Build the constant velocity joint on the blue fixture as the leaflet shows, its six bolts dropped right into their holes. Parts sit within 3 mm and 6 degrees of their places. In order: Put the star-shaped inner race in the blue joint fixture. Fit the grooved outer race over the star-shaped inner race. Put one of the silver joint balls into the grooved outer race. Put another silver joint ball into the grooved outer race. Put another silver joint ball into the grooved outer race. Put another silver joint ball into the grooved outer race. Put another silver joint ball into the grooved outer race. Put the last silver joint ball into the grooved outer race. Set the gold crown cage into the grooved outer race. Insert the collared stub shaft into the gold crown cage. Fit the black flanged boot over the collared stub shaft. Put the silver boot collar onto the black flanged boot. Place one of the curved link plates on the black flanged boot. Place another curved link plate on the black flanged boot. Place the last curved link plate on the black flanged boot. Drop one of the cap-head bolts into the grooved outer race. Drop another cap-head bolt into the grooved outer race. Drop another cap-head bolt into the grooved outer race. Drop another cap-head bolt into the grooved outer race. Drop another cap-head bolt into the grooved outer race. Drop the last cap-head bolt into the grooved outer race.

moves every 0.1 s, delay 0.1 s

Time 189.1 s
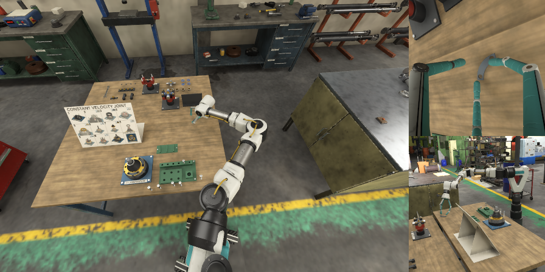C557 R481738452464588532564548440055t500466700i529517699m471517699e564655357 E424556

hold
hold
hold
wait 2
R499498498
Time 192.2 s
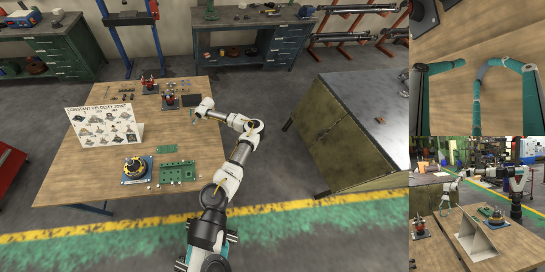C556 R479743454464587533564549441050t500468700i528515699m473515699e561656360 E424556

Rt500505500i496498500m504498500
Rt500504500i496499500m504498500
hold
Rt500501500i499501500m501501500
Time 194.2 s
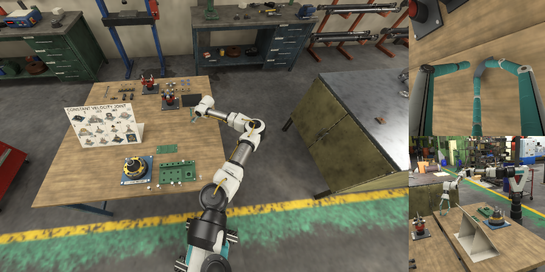C557 R478737453464587533564549441036t500477700i522513700m479512700e563655358 E424556

R470458475500497500500m506498498e497500502
R458463466500496500500i493497498e494501504
R451471460500496500500i492497498e488501508
R447477457500496500500e486500509
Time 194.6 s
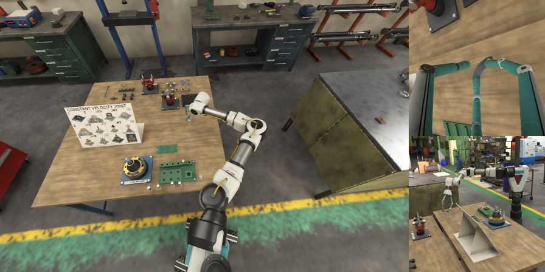C557 R466725444463587531567549443035t500477700i522512700m479511700e562654359 E424556

R445481456500496500500i491498498m507498498e482500511
R444483455500496500500e480501512
R444483455500496500500m508499498e476502514
R444484455500496500500i491498498
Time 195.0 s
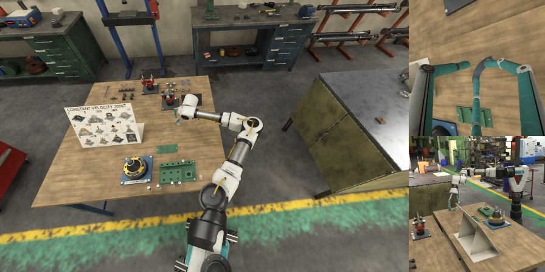C557 R448719431462587530569549446035t500477700i521511700m478511700e557654362 E424556

R445484455500496500500i490499498m509499498
R445484455500496500500
R445484455500495500500
R445484455500495501500i489498498m510499498
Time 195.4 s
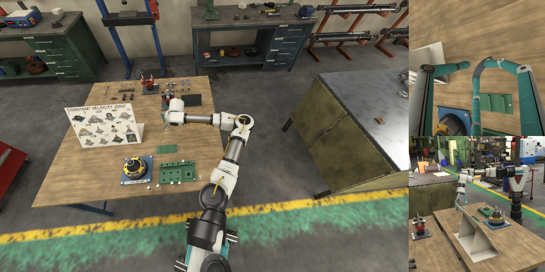C557 R430715417461588528571548450035t500477700i521512700m478511700e546655367 E424556

R446484454500496501500
R447483454500496501500m511499498
R448484452500496500500
R449484451500496500500i489499497
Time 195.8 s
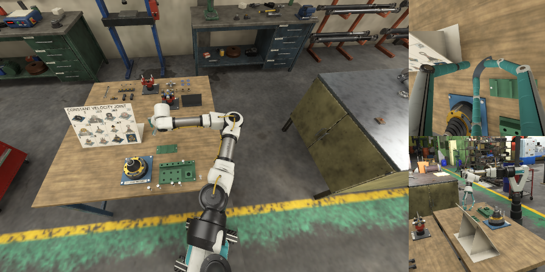C557 R412711403459587526574549453035t500477700i521511700m478512700e533656372 E424556

R451484449500496500500i488499497m512499497
R453483447500496500500
R455484444500496500500m513499497
R458484442500496501500
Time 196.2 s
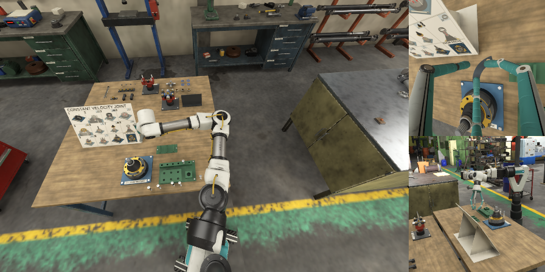C557 R396706386458587524576549456035t500477700i521512700m478512700e517656375 E424556

R461486440500496501500i487498497
R463488439500496501500m514498497e454499499
R466498439500495500500i487498496m514498496e457499498
R469513442500495500500i486498496
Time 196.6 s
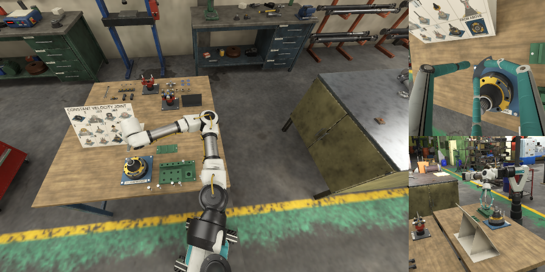C557 R384703367456587523577549460035t500477700i521512700m478512700e502657375 E424556

R475531451500496500500m515498496
R482545463500497501500
R489550476
R495545487500498501500i485498496m516498496
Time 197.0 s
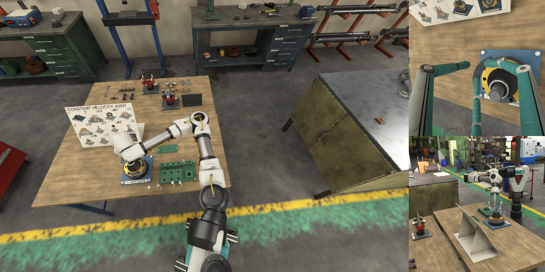C556 R377714354456587521579549463035t500477700i521512700m478512700e493659374 E424556

R498533494
R500518497m516497496
Ri484498496
Ri484498495m517497495
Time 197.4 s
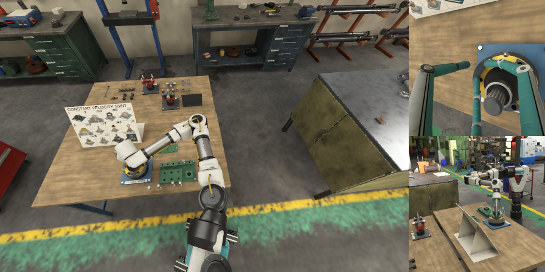C557 R376723353455587521579550464035t500477700i521512700m478512700e493662374 E424556

hold
Ri483498495
Rm518497495
hold
Ri482497495
R502498499
Rm519497495
Ri481497495
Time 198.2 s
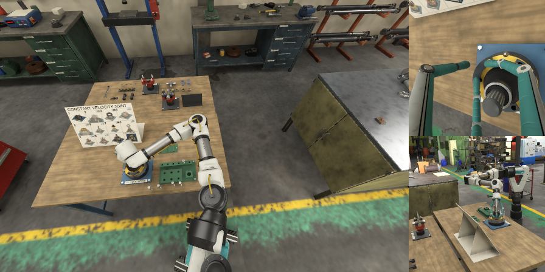C556 R376723353455587520579549464035t500477700i522512700m479512700e493662374 E424556

R501499499
Rm520497495
Ri480497495
Ri480497494m520497494
hold
R501499499500499499500i479497494m521497494
R501500499
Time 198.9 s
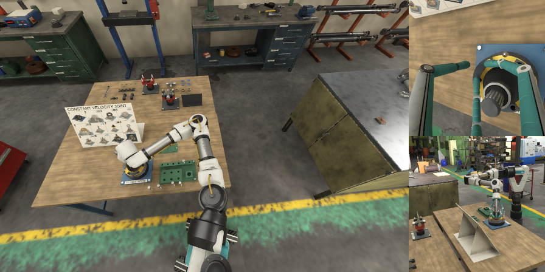C557 R377723353455587520579549464035t500477700i522512700m479512700e493662374 E424556

R501502498m521496494
R501503498i478496494
Rm522496494
Ri477496494
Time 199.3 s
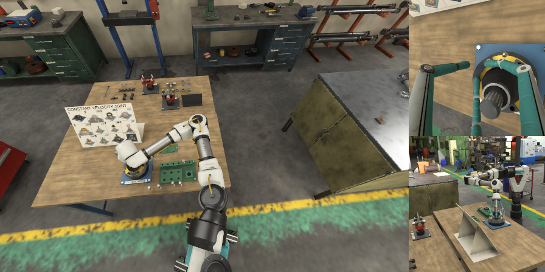C557 R377724353456587520580549464035t500477700i522512700m479512700e493663374 E424556

Rm522496493
Ri477496493
Rm523496493
Ri476496493
Rt500494500i481499494m518499494
Rt500490500i485502494m514502494
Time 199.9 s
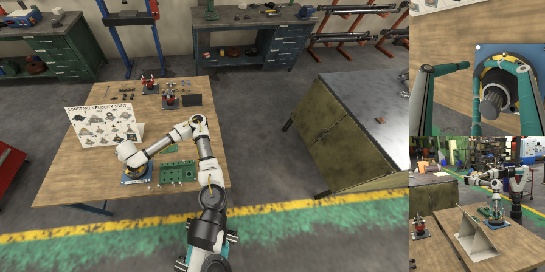C557 R377725353456587520580549464036t500475700i521512700m479512700e493663374 E424556

Rt500492500i487503495m513503495
Ri488502495m512502495
Ri490500496m511500496
Ri491499497m509499497
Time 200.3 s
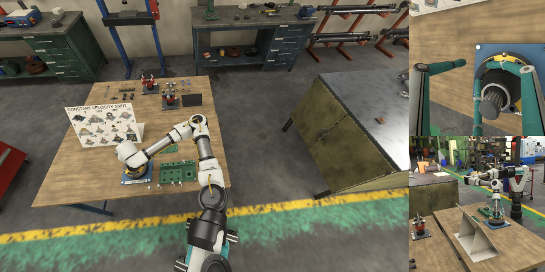C557 R377725353456587520580549464045t500468700i522517698m478517697e493663374 E424556

Ri492499498m508499498
Ri493499499m507499499
Ri494499499m506499499
Ri495499499m504499500
Ri496499500m503499500
Ri498499500m502499500
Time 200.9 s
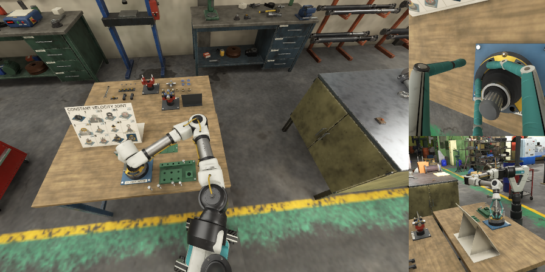C557 R377725353456587520580549464045t500468700i522517698m478517698e493663374 E424556

Ri499499500m501499500
Ri501499500m500499500
Ri502499501m499499501
Ri505500501m495500501
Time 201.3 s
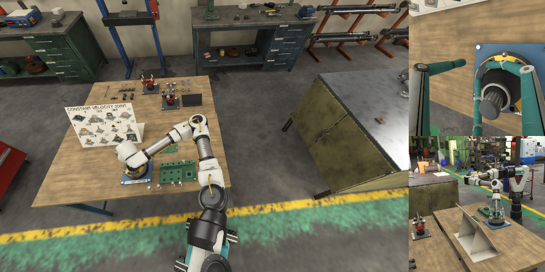C557 R377725353456587520580549464045t500468700i522515698m478516698e493663374 E424556

Ri505501501m495501501
hold
R501497499m498500500
R501489499i501500500
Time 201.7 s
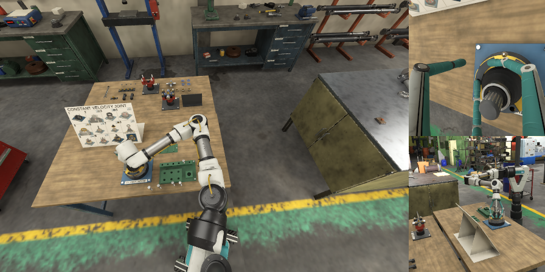C557 R377724353456587520580549464051t500468700i527516699m473516699e493663374 E424556

R501476499i501500500m499500500
R500459499499499498500
R500445498499499496500t500503500i498498500m502499500
R500436494497500494500t500505500i496497500m504498500e484476497
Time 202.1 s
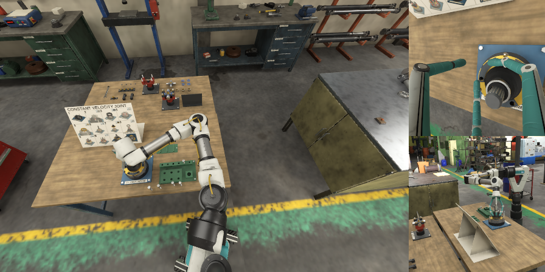C557 R377714353457588519581547465051t500468700i527516699m473516699e492660374 E424556

R501436488496500492500t500505500m504498500
R503448478496500491500t500505500i496498500m504498500
R506465468496500491500t500505500i496498500m504498500
R511490457496500490500i496498500m504498500
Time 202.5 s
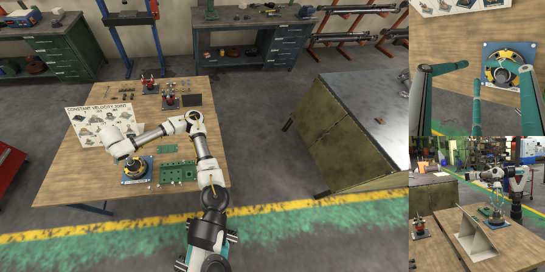C557 R378698348465592515584538463037t500476700i522512699m478513699e485652372 E424556

R518508451496500490500t500508498i491495498m509495498
R528522450496500489500t500501500i499499500m501499500
R537529454496500489500
R545531460495500488500i503502501
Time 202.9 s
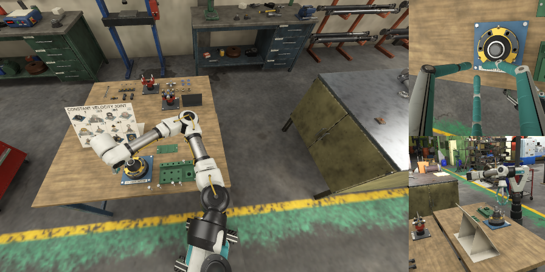C556 R386703332475596511588527461030t500479699i518510699m482511699e480653371 E424556

R550532466495500488500e514506505
R553532470495500488500e518505506
R554532472495500489500
R553532474495500489500
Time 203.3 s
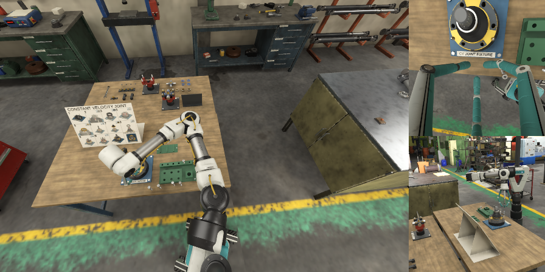C556 R402714322488599506591514460031t500478700i519511699m481511699e484654372 E424556

R549532476495500489500
R539529481496500491500
R527526486497500493500
R515517491
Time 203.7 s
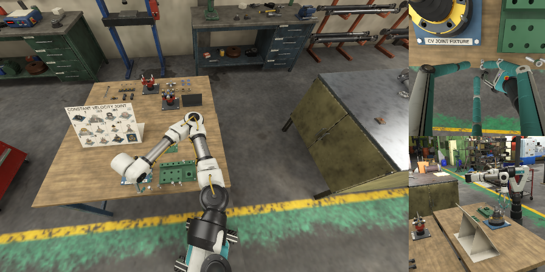C556 R416724315498600501591503460031t500478700i519511699m481511699e487658373 E424556

R507509495
hold
hold
hold
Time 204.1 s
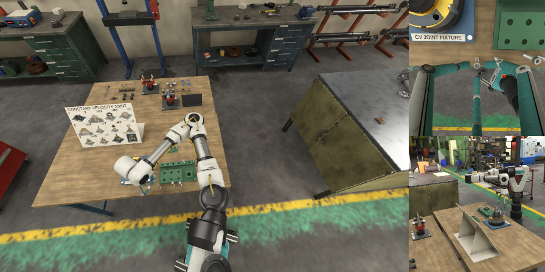C556 R418727314499600500591501460031t500478700i519511699m481511699e488658373 E424556

R500506500
R500512501
R500516501
R500515500
R500510499
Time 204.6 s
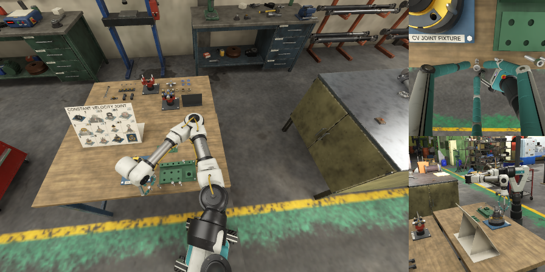C556 R418730314500600500591500460031t500478700i519511699m481511699e488660373 E424556

R501505498
hold
Rt500503500i498499500m502499500
Rt500509500i493496500m507496500
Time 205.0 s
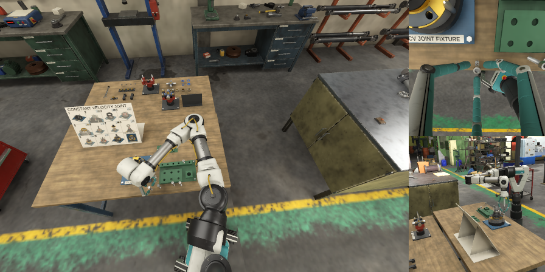C556 R418733314500600500591500460031t500478700i519511699m481511699e488661373 E424556

Rt500511500i490494500m510494500
Rt500503499i496498499m504498499
Rt500509497i489493496m511493496
Rt500516494i481489492m519489492
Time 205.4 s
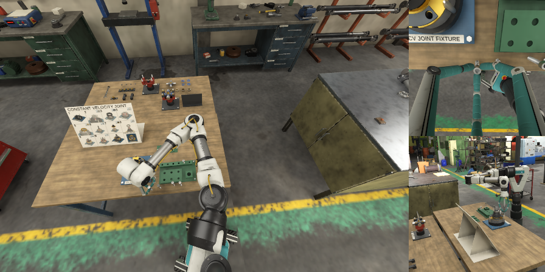C556 R418733314499600500591500460014t500487699i512507699m488507699e488661373 E424556

Rt500518493i477487490m523487490
hold
hold
hold
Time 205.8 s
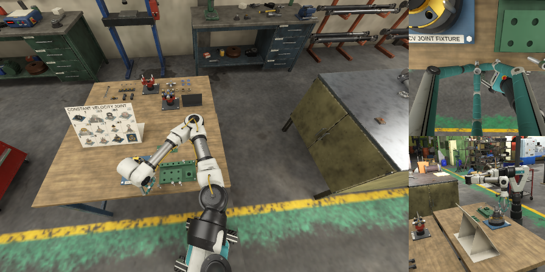C556 R418733314499600500591500460010t500490698i510506698m490506698e488661373 E424556

Rt500516494
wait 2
R499490500500499500500
R495480501500497500500
R483470504500494500500
R470465508500490499500e482486496
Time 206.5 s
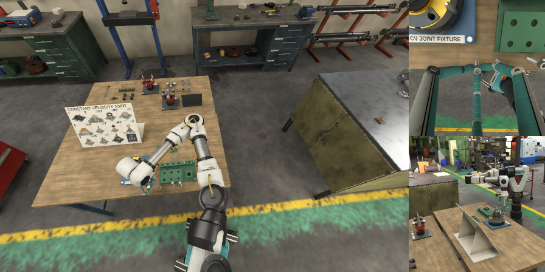C556 R417729315499600500592500461010t500490698i510506698m490507698e487659373 E424556

R457467512500487499500
R448470515500485499500
R444474517500484499500
R443475519500484500500
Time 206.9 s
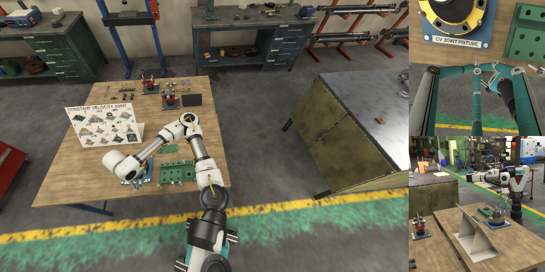C556 R404719319501600500597499475010t500490698i510506698m490507698e477655370 E424556

R444476524500484500500
R448476529500485500500e471490486
R456477538500485500500i477488490
R465479545500485500500
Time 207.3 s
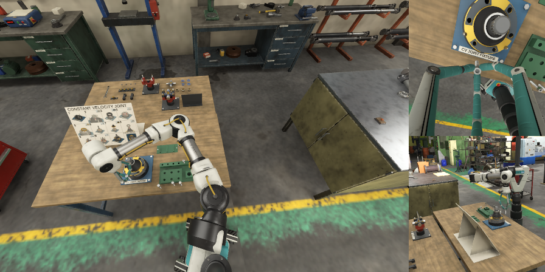C556 R386712328502600499600498492010t500490698i510506698m490507698e466653365 E424556

R475489547500486500500
R483498544500487500500
R490510532500491501500
R496516519501494501500
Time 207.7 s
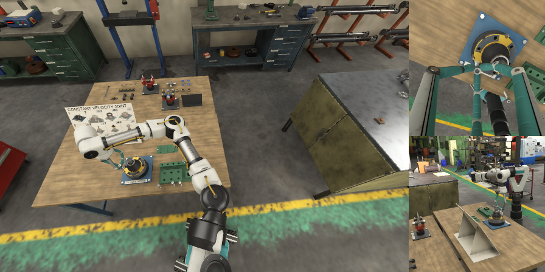C556 R377710343503600498600497507010t500490698i510506698m490506698e464653364 E424556

R499514508
hold
hold
hold
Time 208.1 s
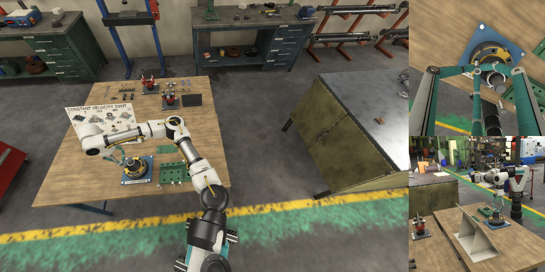C556 R376714346502600499599498511010t500490698i510506698m490506698e464655364 E424556

hold
R501500498
R500501499499500499500
R499503499
R499504499
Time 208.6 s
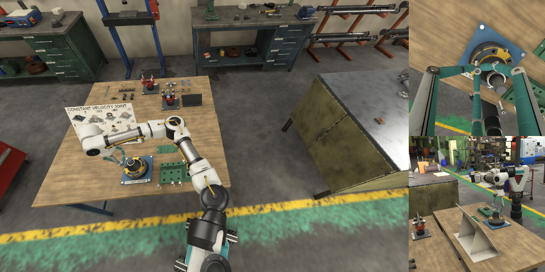C556 R376714346502600499599498511010t500490698i510506698m490506698e464655364 E424556

R500505499
R501506499
R501506499
R501506498t500515495m523487490
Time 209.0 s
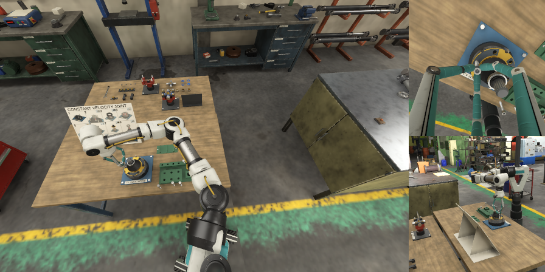C556 R376717346503600498599497511010t500490698i510506698m490506698e464656364 E424556

R500505498
R501505498
R501505499
R501506499
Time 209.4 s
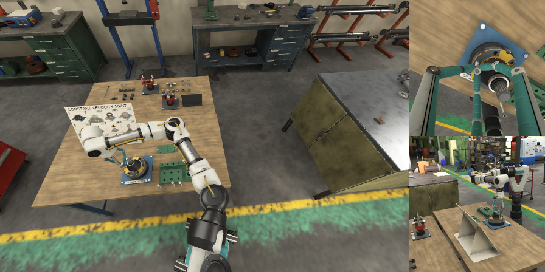C556 R376719346503600498599497511010t500490698i510506698m490506698e464657364 E424556

R501506499
R501506499
R501505499
R501505498
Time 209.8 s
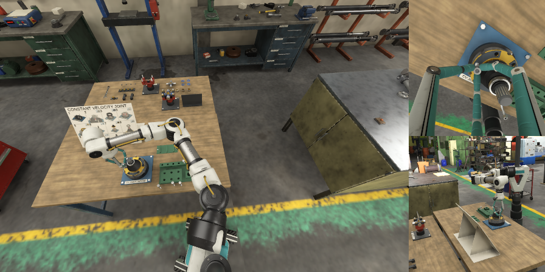C556 R376721346503600498599497511010t500490698i510506698m490506698e464658364 E424556

R501504498
hold
hold
hold
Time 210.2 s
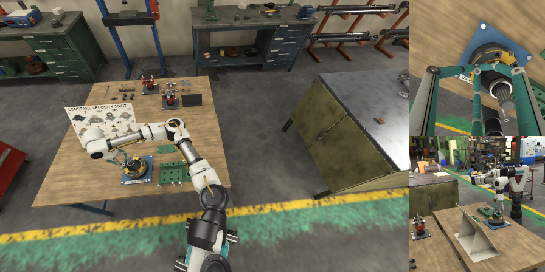C556 R376723346503600498599497511010t500490698i510506698m490506698e464658364 E424556

hold
Rt500508497i488494495m512494495
Rt500500499i500500501m500500501
Rt500499500i501500500m499500500
Rt500499500i501501500m499500500
Rt500498500i501501499m499501499
